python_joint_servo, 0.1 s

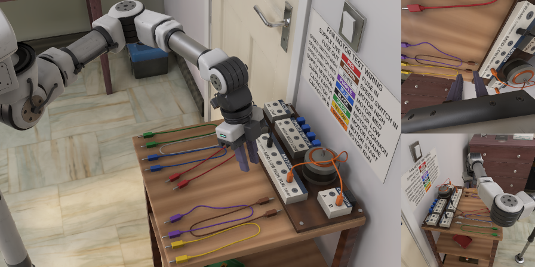R joints -24 92 84 113 90 77 -12, 643 -308 939, 8 -30 -95, 98 22 1, 24. Torso joints 622. Base. Camera 80 -944 1802, 41 61 -68, 83 -56 -1
arm.servo_j([-0.423, 1.613, 1.468, 1.965, 1.562, 1.348, -0.203])
arm.gripper.move(0.024)
torso.move(0.622)
base.move(0.000, 0.000, 0.000)

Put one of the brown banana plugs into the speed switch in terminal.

arm.servo_j([-0.473, 1.557, 1.501, 2.142, 1.851, 1.256, -0.674])
torso.move(0.627)
